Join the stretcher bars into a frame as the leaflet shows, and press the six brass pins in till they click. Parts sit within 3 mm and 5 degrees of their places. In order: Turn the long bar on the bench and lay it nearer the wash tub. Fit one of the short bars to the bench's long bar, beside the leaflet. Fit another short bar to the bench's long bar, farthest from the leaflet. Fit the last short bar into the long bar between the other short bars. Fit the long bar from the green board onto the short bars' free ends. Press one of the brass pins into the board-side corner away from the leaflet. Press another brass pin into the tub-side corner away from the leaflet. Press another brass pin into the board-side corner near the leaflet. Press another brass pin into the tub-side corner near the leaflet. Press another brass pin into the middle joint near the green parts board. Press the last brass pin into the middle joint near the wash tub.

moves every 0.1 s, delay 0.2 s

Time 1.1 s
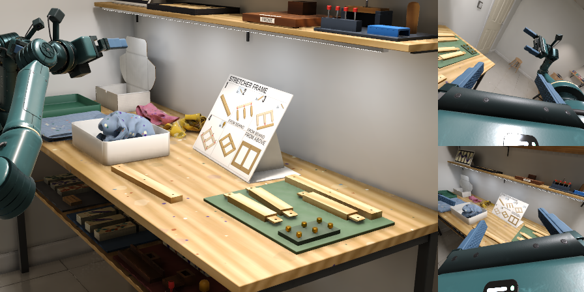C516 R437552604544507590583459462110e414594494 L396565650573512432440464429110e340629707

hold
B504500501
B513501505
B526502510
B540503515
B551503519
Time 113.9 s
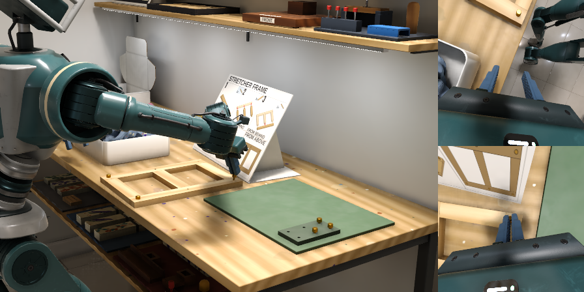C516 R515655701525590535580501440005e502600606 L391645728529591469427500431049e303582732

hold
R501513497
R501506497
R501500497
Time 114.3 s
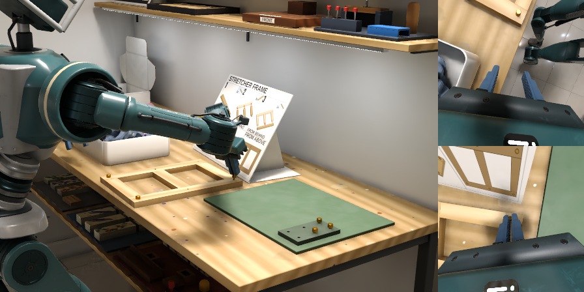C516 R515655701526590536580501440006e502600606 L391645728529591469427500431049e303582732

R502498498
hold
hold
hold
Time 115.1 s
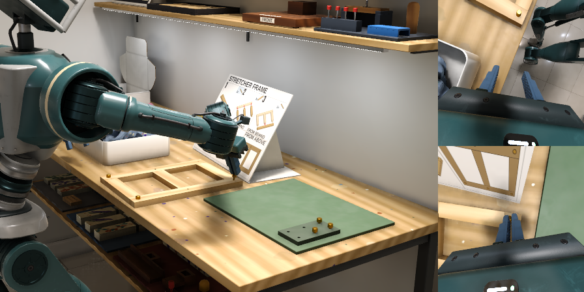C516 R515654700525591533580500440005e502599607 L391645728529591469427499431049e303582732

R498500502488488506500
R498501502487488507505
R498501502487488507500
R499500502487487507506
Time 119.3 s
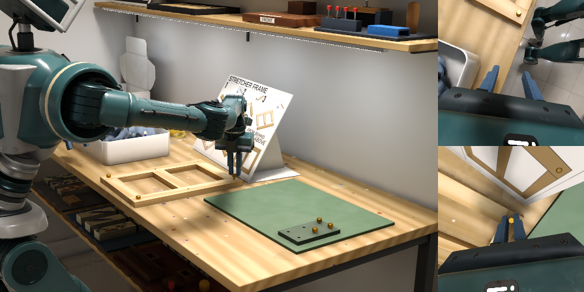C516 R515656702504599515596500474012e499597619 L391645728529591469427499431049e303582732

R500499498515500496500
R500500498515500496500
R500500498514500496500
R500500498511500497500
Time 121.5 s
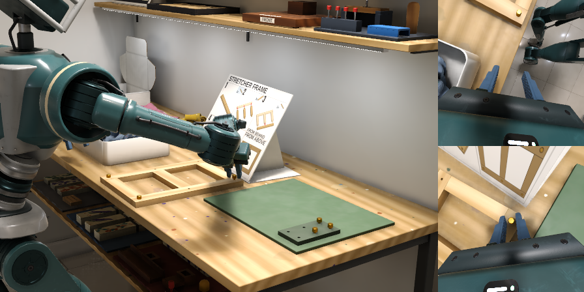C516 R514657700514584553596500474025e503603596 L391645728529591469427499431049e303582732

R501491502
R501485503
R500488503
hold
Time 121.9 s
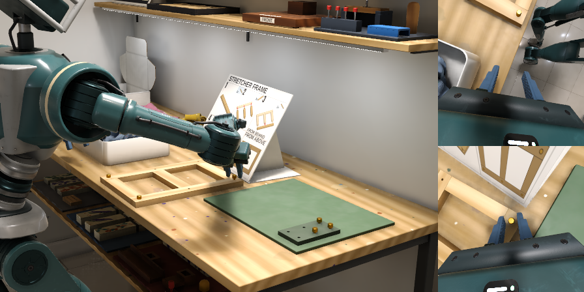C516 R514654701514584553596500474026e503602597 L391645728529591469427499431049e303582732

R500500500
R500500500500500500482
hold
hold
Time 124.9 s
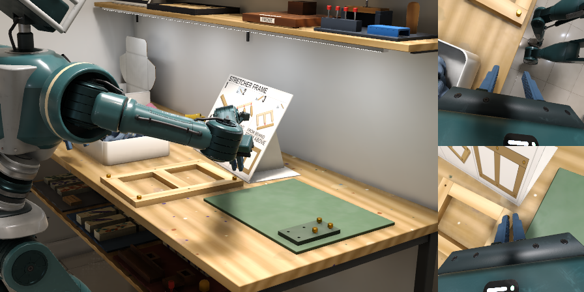C516 R519649692519584550593501463009e505599587 L391645728529591469427499431049e303582732

R526498448499518501500
R526499448498517502500
R526500448498517502500
R525499448498518502505
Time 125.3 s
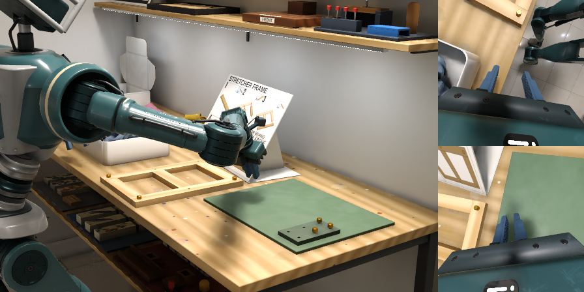C516 R530649671529586543581502441013e504596571 L391645728529591469427499431049e303582732

R525499447498518502500e492487470
R525499447498518502503e491486471
R525499448498517501500
R524499448498517501500
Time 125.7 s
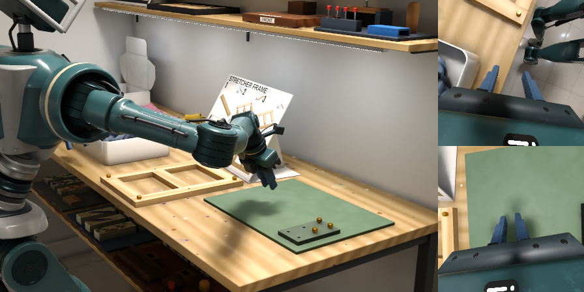C516 R541648649536588532563502423021e500591557 L391645728529591469427499431049e303582732

R525498447498518501500
R525499447499518502505
R524499447499517502500
R523499448498517502500
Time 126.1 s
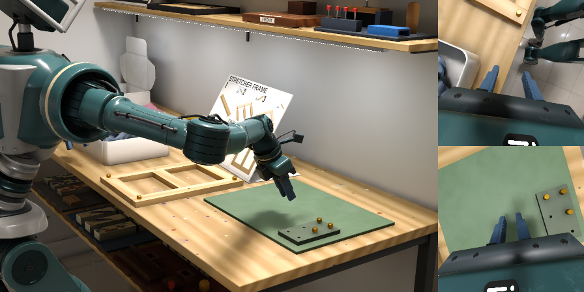C516 R551648627541589520542501409025e496587548 L391645728529591469427499431049e303582732

R520500454498517501500
R517504462498515501500
R511511475499509501500
R507516486
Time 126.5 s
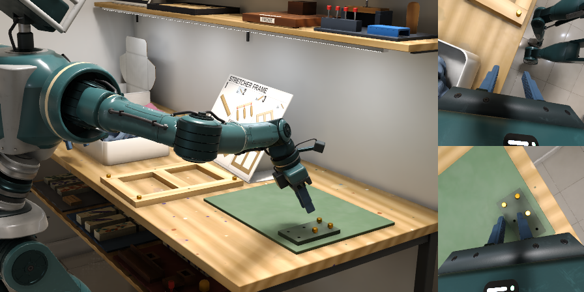C516 R559648609542590510521501402026e493585543 L391645728529591469427499431049e303582732

R503513494
hold
hold
hold
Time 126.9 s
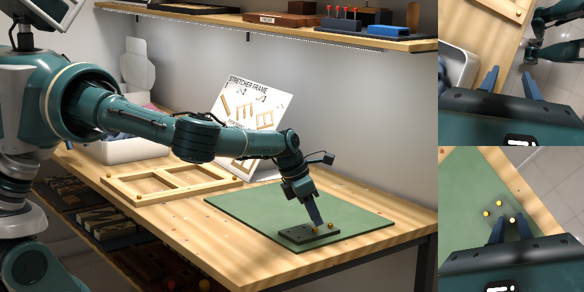C516 R563653602542591506513500401026e492585543 L391645728529591469427499431049e303582732

hold
hold
R500499501
hold
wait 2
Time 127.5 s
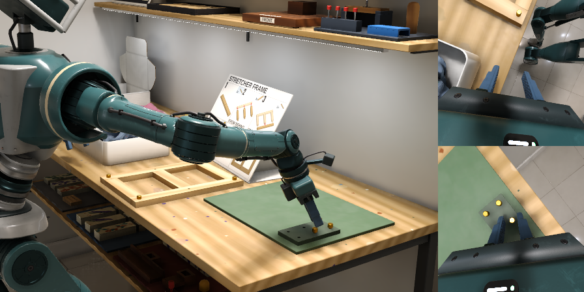C516 R563653602542591506513500401026e493585543 L391645728529591469427499431049e303582732

R500505500
R499511499
R499513499
R500510499
R500506500
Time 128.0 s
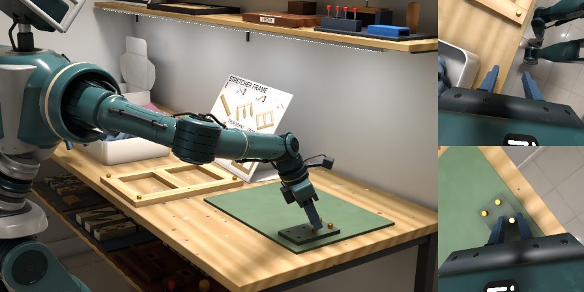C516 R563656602542591506513500401026e493586543 L391645728529591469427499431049e303582732

R500502500500499500500
hold
R500500500500500500474
hold
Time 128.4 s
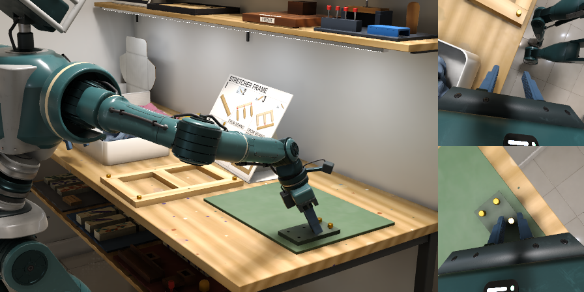C516 R563658602542591506514500401026e493586543 L391645728529591469427499431049e303582732

hold
hold
hold
hold
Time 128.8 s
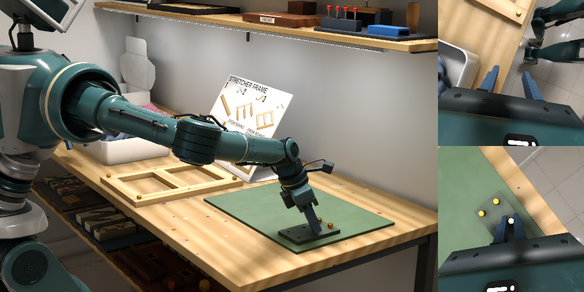C516 R563658602542591506514500401012e493586543 L391645728529591469427499431049e303582732

R500497500
R500493500
R500489500
R500487501
R497483507500499500500
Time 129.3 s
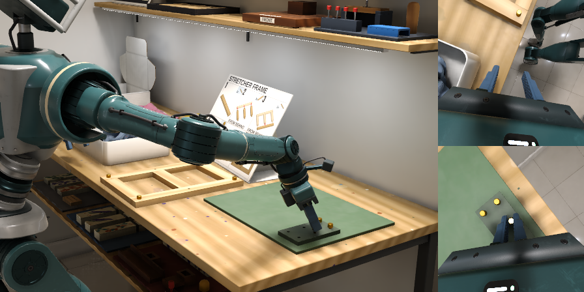C516 R563656602542591506514500401012e493586543 L391645728529591469427499431049e303582732

R492480516500497500500
R483485531500493500500
R477493544500490500500
R473499551500489501500e512506519
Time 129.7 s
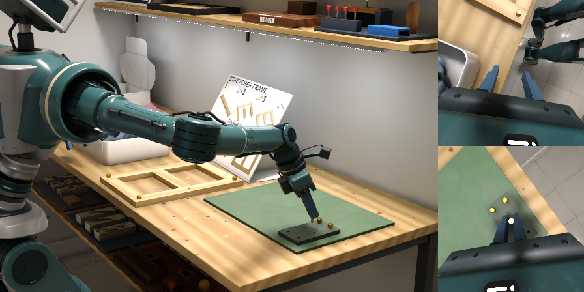C516 R560649606542591507517500401012e493585543 L391645728529591469427499431049e303582732

R473500552500488501500
R473499552500488500500
R473500551500489500500
R473500551500489500500
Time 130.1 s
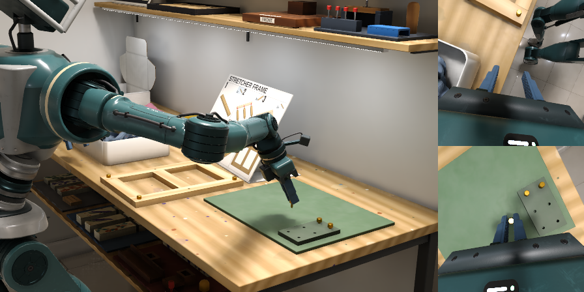C516 R548648629540591514535500406012e498589552 L391645728529591469427499431049e303582732

R473500551500489500500
R472500551501488500500
R472500551501488500500
R473499551500489500500e509505539
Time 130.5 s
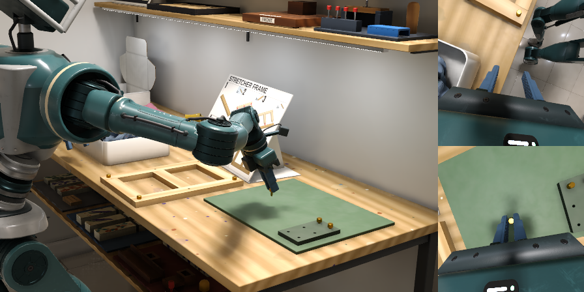C516 R536647651537591521549500413012e503593565 L391645728529591469427499431049e303582732

R473499551500489500500
R473499551500489501500
R472500550500489501500
R472499551500488500500
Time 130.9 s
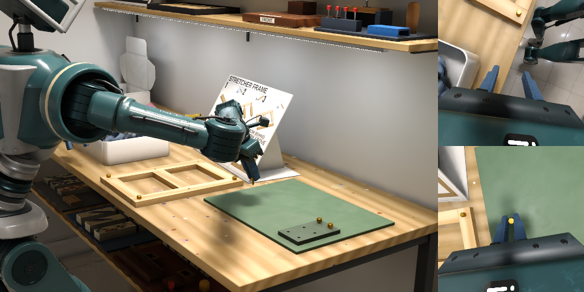C516 R525647671533591526563500422012e505596581 L391645728528591469427499431049e303582732

R472500551501488500500
R472500550501489500500
R472500550500489500500
R472499551500489500500
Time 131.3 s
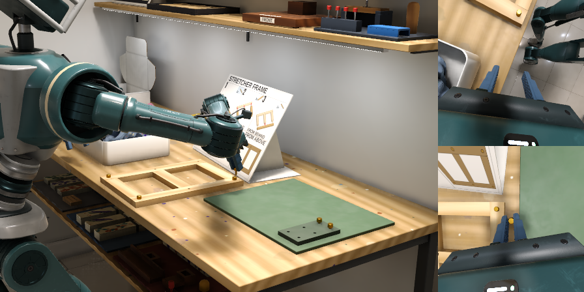C516 R513647692528591531575500434012e504599600 L391645728528591469427499431049e303582732

R472499551501489500500
R472499550501489500500
R472499549500488500500
R472499550500488500500
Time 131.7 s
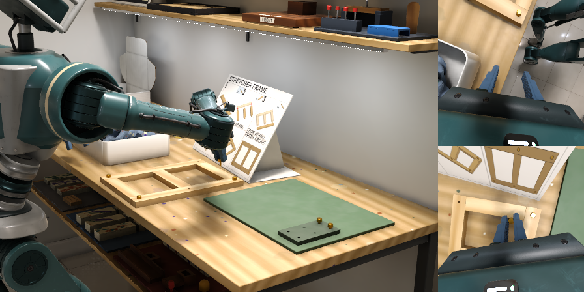C516 R503647711523591535583500445012e500599614 L391645728528591469427499431049e303582732

R473500550501489500500
R474501547501489500500
R476504542501489500500
R483510529501493500500
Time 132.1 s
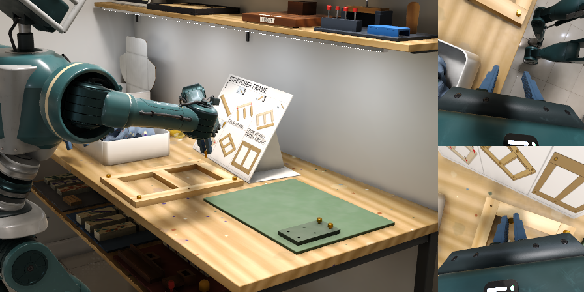C516 R490647734516591538592500461012e487598637 L391645728528591469427499431049e303582732

R492516515
R498513505
hold
hold
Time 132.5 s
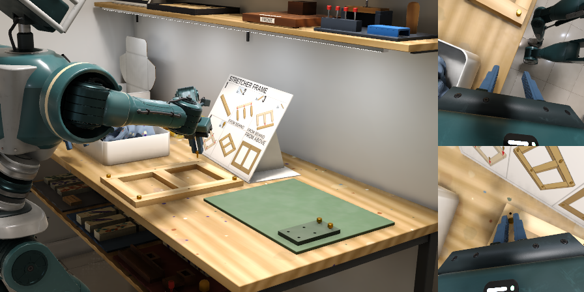C516 R485652742514591540594500467012e479599645 L391645728529591469427499431049e303582732

hold
hold
hold
R500501500
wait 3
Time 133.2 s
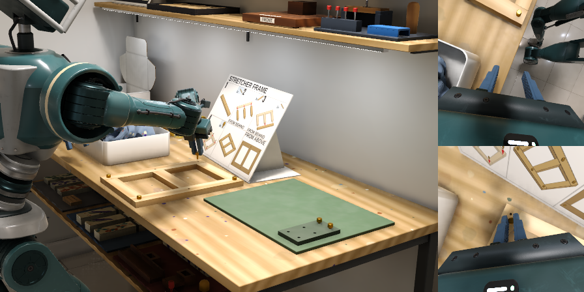C516 R485652742514591540594501467012e479599645 L391645728529591469427499431049e303582732

R500500501
R500500503
R501500504
R501500505
R502500505
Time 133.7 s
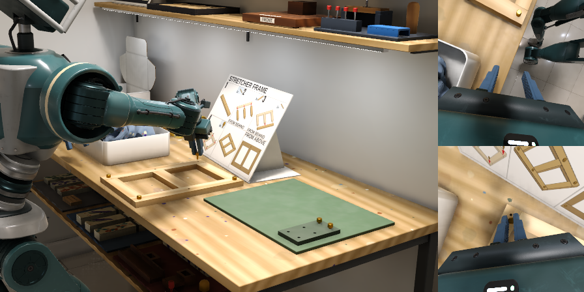C516 R485652743514591540594501467012e478599646 L391645728529591469427499431049e303582732

R501500505
R501501504
R500503503
R500504501
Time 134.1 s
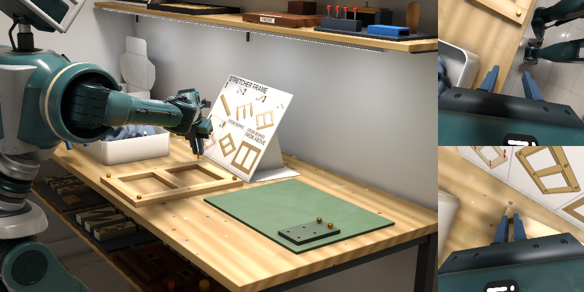C516 R485652745514591540594501467012e476598648 L391645728529591469427499431049e303582732

R500505500
R501506500
R500506500
R499506500
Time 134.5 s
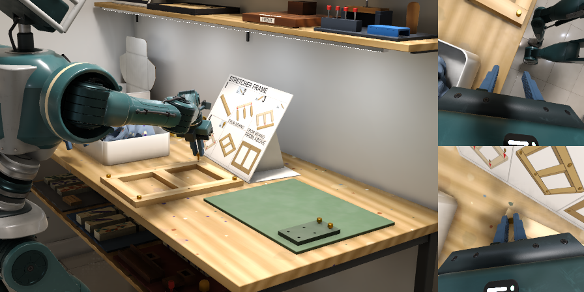C516 R486654745514591540594501467012e475599648 L391645728529591469427499431049e303582732

R500505500
R500504500
hold
hold
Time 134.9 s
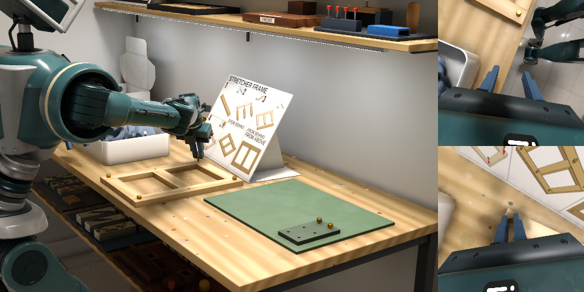C516 R485656745514591540594501467012e474599648 L391645728529591469427499431049e303582732

hold
R500502499499500500514
hold
hold
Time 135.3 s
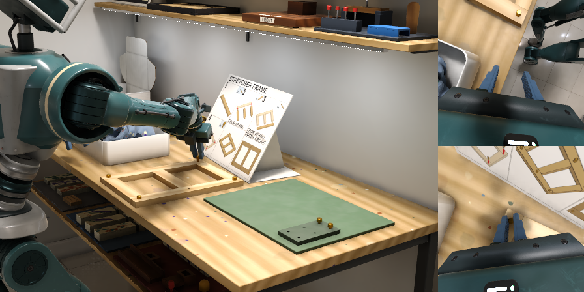C516 R485656745514591540594500467017e474600649 L391645728529591469427499431049e303582732

hold
R501496501
R501488503
R500486504500500500482
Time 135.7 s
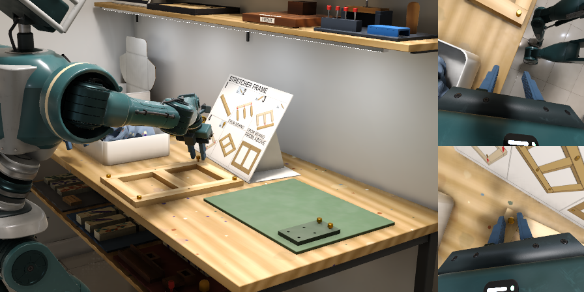C516 R485656745514591539594500467026e474599649 L391645728529591469427499431049e303582732

R499492502
hold
hold
hold
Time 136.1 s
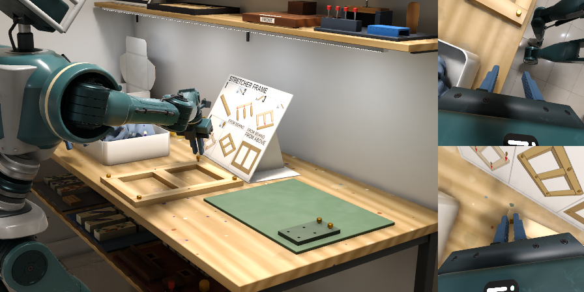C516 R485652746514591539594500467005e474597649 L391645728529591469427499431049e303582732

hold
R500501500
R500505500
R500508500
R500508500
R500510500
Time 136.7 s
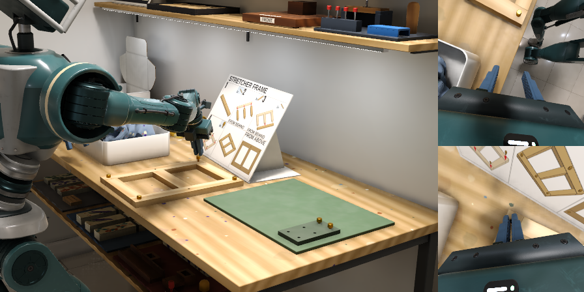C516 R485654746514591540594500467005e474598650 L391645728529591469427499431049e303582732

R500511500500500500500
R500512499
R500513499
hold
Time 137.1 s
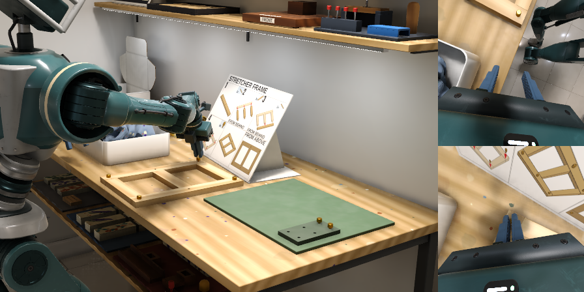C516 R485655746514590540594500467005e473599650 L391645728529591469427500431049e303582732

hold
R500505500
R500498500
R500494500
R500494500
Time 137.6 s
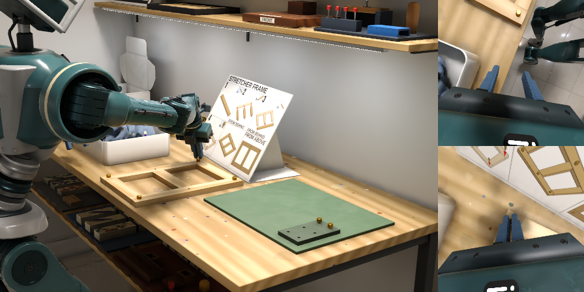C516 R485656746514591540594500467005e473599650 L391645728529591469427499431049e303582732

hold
hold
hold
R505490493500501500500
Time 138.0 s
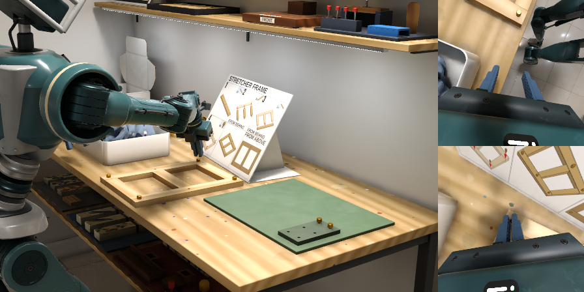C516 R485654746514591539594500467005e474598650 L391645728529591469427499431049e303582732

R510482485500503500503
R520484471500507500500
R526493461500510500500
R530499454500511500500
